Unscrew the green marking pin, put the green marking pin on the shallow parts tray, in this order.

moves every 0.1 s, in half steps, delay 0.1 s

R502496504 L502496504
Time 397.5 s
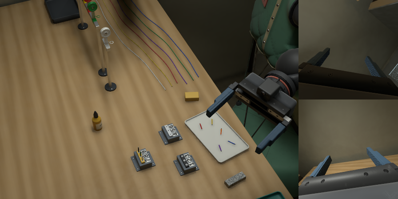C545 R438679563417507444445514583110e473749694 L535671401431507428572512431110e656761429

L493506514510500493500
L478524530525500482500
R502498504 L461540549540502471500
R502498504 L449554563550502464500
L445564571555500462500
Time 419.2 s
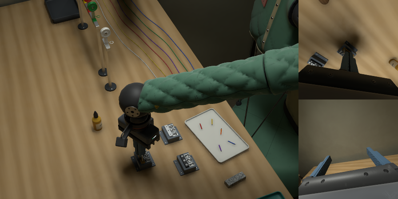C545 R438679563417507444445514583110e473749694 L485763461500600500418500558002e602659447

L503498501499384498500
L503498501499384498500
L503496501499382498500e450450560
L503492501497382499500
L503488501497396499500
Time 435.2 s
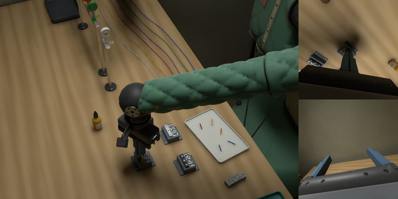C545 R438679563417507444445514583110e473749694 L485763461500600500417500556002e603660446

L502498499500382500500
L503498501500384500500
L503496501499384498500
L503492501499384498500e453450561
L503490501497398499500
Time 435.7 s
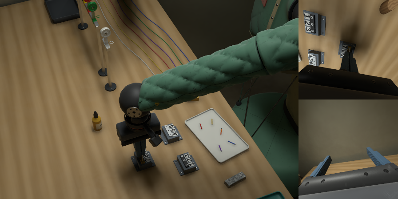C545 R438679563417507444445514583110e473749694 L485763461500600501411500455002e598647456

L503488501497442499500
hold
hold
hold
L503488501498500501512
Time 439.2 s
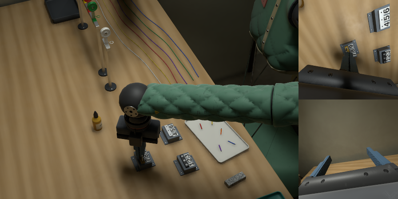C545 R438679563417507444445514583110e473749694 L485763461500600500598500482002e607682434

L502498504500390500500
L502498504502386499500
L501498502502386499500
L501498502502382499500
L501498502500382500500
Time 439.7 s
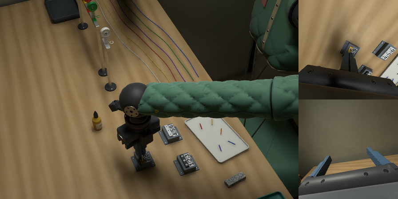C545 R438679563417507444445514583110e473749694 L485763461500600500574500568002e607677437

L501498502500382500500
L501498502500384500500e479474516
L501498502498380501500
L501498502498380501500
L501498502500380500500
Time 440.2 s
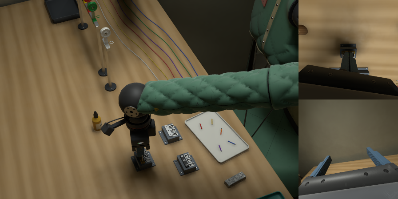C545 R438679563417507444445514583110e473749694 L485763461500600500477500597002e605668441

L500498500500382500500
L502498499500382500500
L502498499498384501500
L502498499498384501500
L503498501498380501500
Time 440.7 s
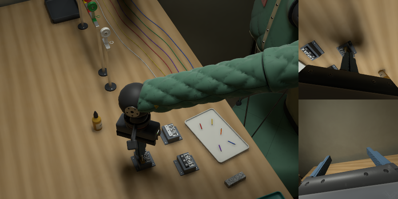C545 R438679563417507444445514583110e473749694 L485763461500600501403500526002e602657448

L503498501500380500500e458450552
L503494501500380500500
L502490499499386498500
L502490499497426499500
hold
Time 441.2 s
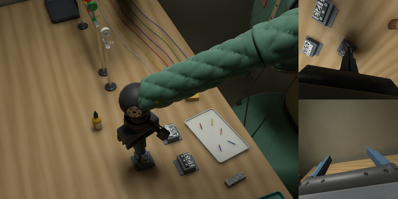C545 R438679563417507444445514583110e473749694 L485763461500600501430501428002e596643461

L503494501
L503494501500500500500
L502492504
L502478504e495514489
L502458505500504500500e514526472
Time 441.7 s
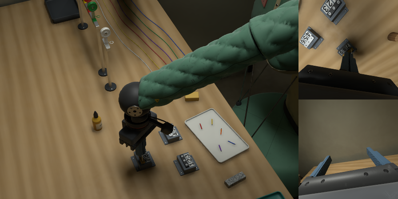C545 R438679563417507444445514583110e473748694 L485762460500600500441500419002e595641463

L509444505497530503500e539548445
L517440508493560508500e549548444
L534448513484578514500
L551458525477580517500
L575474538471574518500
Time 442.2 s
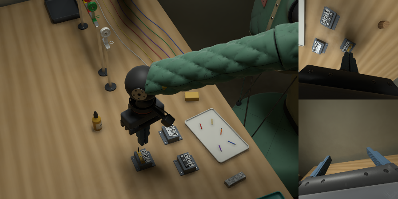C545 R438679562417507444445514583110e473748694 L489750462494600495416492446002e611648453

L592486548470570516500
L605500551474564510500
L607510552477560502500
L602518550482552495500
L597526548484550490500e555520490
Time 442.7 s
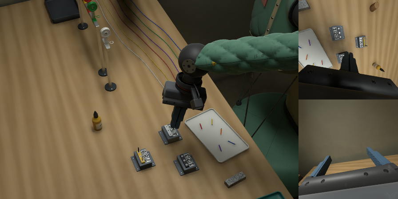C545 R438679563417507444445514583110e473749694 L512748474474595481403476509002e640651448

R500498504 L588532543486550489500
L574534537486548489500
L557538529488544488500
L540540521489538490500
L526540513493524494500
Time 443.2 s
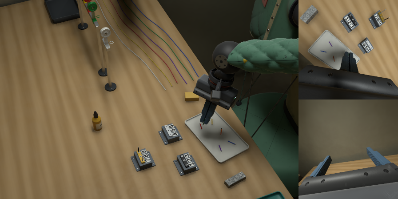C545 R438679563417507444445514583110e473749694 L533757484474594481416488553002e654657445

L511532506
L506518504499502498500
hold
L503496501500500500500
R503496503
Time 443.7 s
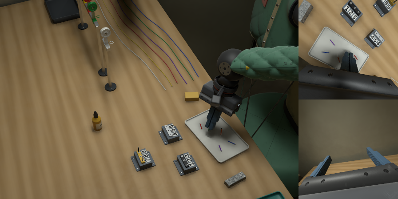C545 R438679563417507444445514583110e473749694 L536765485475595480422492562002e653660444

hold
L501506502
L501516502
L501520502
L501516502
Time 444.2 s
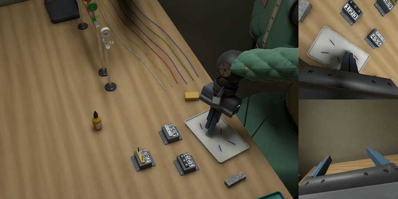C545 R438679563417507444445514583110e473749694 L536766485474595481422492562002e652661443

L501508502
L503502503
hold
hold
hold
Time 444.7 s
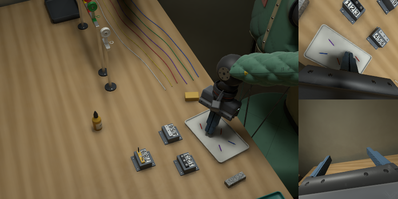C545 R438679563417507444445514583110e473749694 L536769485474595481422492562002e651662442

L501498502500500500516
hold
hold
hold
L501494502
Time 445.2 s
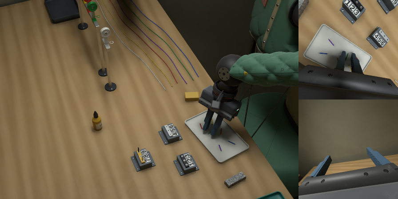C545 R438679563417507444445514583110e473749694 L536770485475595481422492562018e650662442

L503478501
L503460503500500500540
L508438507500500500540e519474518
L513422509500500500540
L519412513498500501540
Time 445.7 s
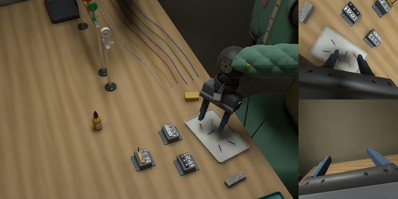C545 R438679563417507444445514583110e473749694 L537760486475595481422492562068e654659444

L524412518498500501532
L524422520500500500500
L524434518
R501498502 L520450515
L517460512
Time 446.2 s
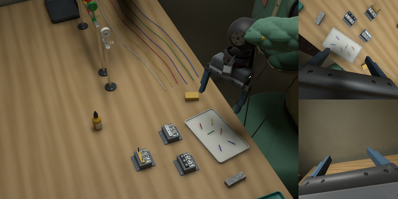C545 R438679563417507444445514583110e473749694 L543741490474595481422491562110e667653451

L510474508
hold
hold
hold
hold
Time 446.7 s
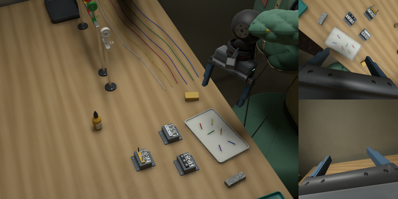C545 R438679563417507444445514583110e473749694 L544737491474595481422492562110e671653453

hold
hold
hold
hold
hold
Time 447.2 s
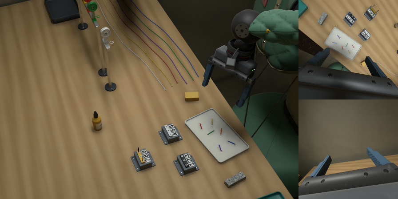C545 R438679563417507444445514583110e473749694 L544737491474595481422492562110e671653453

hold
hold
hold
hold
hold
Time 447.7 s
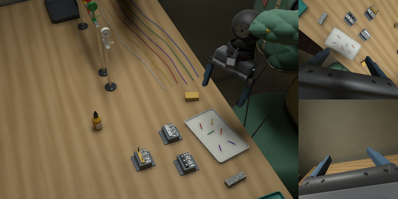C545 R438679563417507444445514583110e473749694 L544737491474595481422492562110e671653453

done
